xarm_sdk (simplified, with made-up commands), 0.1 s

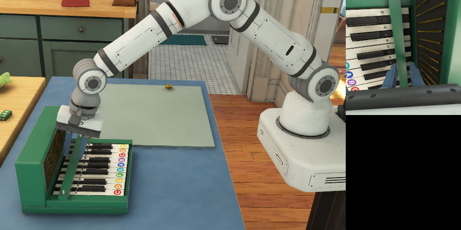R 749 116 965, 23 -2 -97, 97 -10 23, 26. Camera 647 1046 1571, -15 -87 -47, -99 14 5
arm.set_servo_cartesian([749.3, 115.6, 964.9, 166.7, -0.1, 84.0])
arm.set_gripper_position(200)

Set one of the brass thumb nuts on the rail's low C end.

arm.set_servo_cartesian([744.7, 87.2, 983.1, 168.3, -0.2, 77.5])
